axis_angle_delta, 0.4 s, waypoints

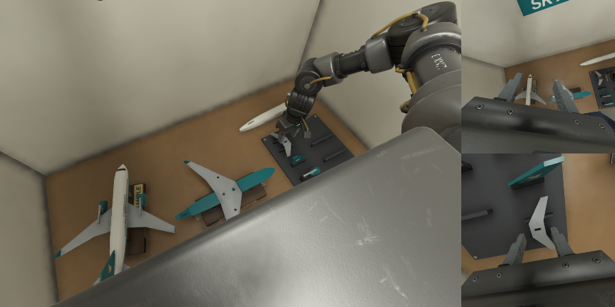R 439 -433 57, 0 0 -100, -3 100 0, 50. L 485 18 638, 50 5 -87, -37 -89 -26, 62. Base. Head -26 61. Camera 110 -29 765, 44 -21 -87, -44 -90 0

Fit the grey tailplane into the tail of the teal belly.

right position: -0.1 0.0 -2.6
left position: 0.0 0.0 0.0
base: 0.0 0.0 0.0
